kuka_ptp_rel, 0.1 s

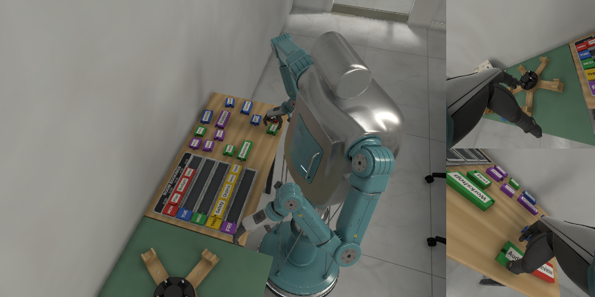R joints -28 79 -74 110 -45 -67 164, 28 -472 48, 0 1 -100, 74 -67 0, 35, tips 15 12 124, 15 80 125, 7 43 74. L joints 19 25 -11 136 21 -109 27, 402 237 323, 0 0 -100, -100 0 0, 96, tips 15 12 123, 21 -106 124, 4 -106 125. Torso joints 470. Base. Camera 655 804 1450, -18 -64 -75, -96 29 -2

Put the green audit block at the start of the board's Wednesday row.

R: PTP_REL {A1 -0.17, A2 0.02, A3 -0.10, A4 -0.23, A5 -0.27, A6 0.01, A7 0.39}
R: GRIP(34.9)
